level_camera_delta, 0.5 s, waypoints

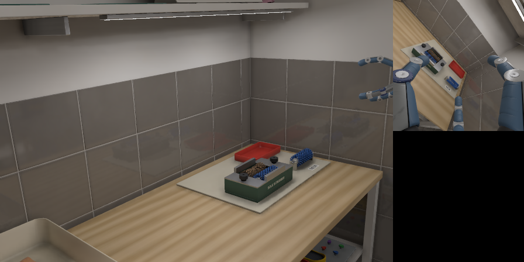R 501 219 1141, -80 29 52, 46 -25 85, 122, tips 0 -69 147, 60 35 147, -60 35 147. Base. Camera 586, -1 28 96, 100 4 0

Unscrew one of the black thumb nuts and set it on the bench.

R500500500500500500467t500513500i483490500m517490500
